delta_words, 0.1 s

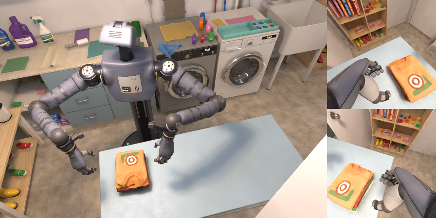R -416 1005 542, 37 85 36, 19 31 -93, 56, tips 15 12 124, 21 82 125, 4 82 125, -13 83 122, -28 85 109. L -97 1006 583, -45 86 25, -6 -31 95, 54, tips 15 -12 124, 21 -81 126, 4 -82 126, -13 -82 122, -28 -85 109. Base. Camera 1237, -5 75 66, 100 6 0

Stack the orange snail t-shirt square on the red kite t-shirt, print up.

R left 3 up 8 away 8 tipnear 2 tipright 1 open 8t500495500i500504500m500505500r500505500l500502500 L right 2 up 9 away 8 tipnear 2 cw 1 open 8t500505500i500495500m500495500r500495500l500495500 B500500500
